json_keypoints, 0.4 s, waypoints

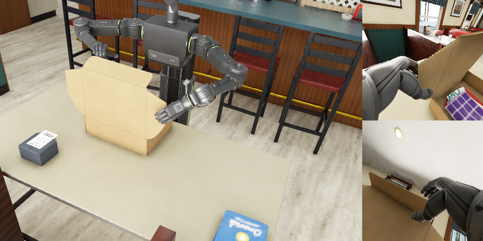R 506 -129 386, 79 55 -26, 21 15 97, 50, tips 12 8 104, 17 71 105, 3 69 105, -11 70 102, -23 71 92. L 614 236 276, -19 -68 -71, -96 26 0, 40, tips 13 -13 104, 18 -66 105, 3 -66 105, -10 -66 102, -23 -68 92. Base. Camera 1625 702 1031, -77 -28 -58, -41 91 9
{"right": {"points": [411.1, -195.9, 416.9, 498.4, -134.7, 351.9, 513.3, -124.2, 419.2], "thumb": [12.2, 7.6, 104.4], "index": [17.3, 70.6, 105.2], "middle": [3.1, 69.3, 105.2], "ring": [-10.8, 69.8, 102.3], "little": [-22.7, 70.6, 91.6]}, "left": {"points": [636.4, 317.9, 360.7, 584.9, 243.7, 276.1, 643.0, 227.8, 276.1], "thumb": [12.9, -13.0, 104.3], "index": [17.8, -65.8, 105.0], "middle": [3.1, -65.7, 105.3], "ring": [-10.4, -66.0, 102.3], "little": [-23.2, -68.0, 91.9]}, "base": [0.0, 0.0, 0.000]}

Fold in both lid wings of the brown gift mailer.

{"right": {"points": [403.2, -218.9, 452.7, 481.5, -174.9, 367.5, 507.9, -160.9, 420.9], "thumb": [12.8, 15.3, 104.4], "index": [17.3, 65.8, 105.2], "middle": [3.1, 65.8, 105.2], "ring": [-10.8, 66.3, 102.3], "little": [-22.8, 68.5, 91.7]}, "left": {"points": [636.5, 318.1, 361.0, 585.0, 243.9, 276.4, 643.1, 228.0, 276.4], "thumb": [12.9, -13.1, 104.4], "index": [17.9, -66.5, 104.8], "middle": [3.1, -65.8, 105.3], "ring": [-10.4, -66.1, 102.5], "little": [-23.1, -68.1, 91.9]}, "base": [-0.1, -0.2, 0.000]}
